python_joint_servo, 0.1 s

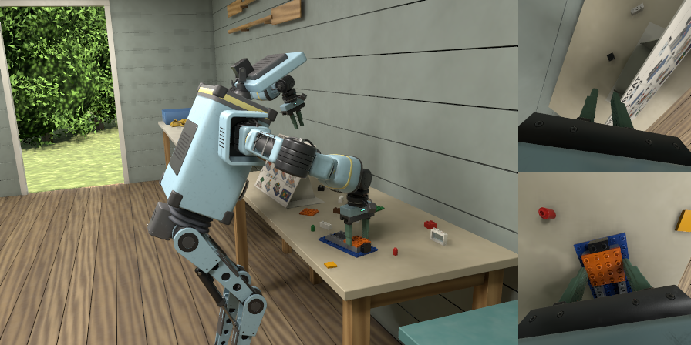R joints 111 89 -108 117 -101 69 -74, 358 -465 39, 1 0 -100, -97 -25 -1, 63. L joints 145 62 -96 119 -85 91 -19, 473 296 326, 31 0 -95, -92 -25 -30, 24. Torso joints 402. Base. Camera -365 -1718 615, 29 93 -23, 95 -31 -4
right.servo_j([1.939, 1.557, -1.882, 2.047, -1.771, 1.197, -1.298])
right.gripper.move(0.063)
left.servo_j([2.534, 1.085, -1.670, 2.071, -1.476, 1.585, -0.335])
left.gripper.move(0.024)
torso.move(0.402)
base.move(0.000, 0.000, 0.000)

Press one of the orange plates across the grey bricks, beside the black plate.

right.servo_j([1.933, 1.556, -1.884, 2.047, -1.774, 1.190, -1.296])
right.gripper.move(0.053)
left.servo_j([2.536, 1.083, -1.668, 2.068, -1.475, 1.587, -0.334])
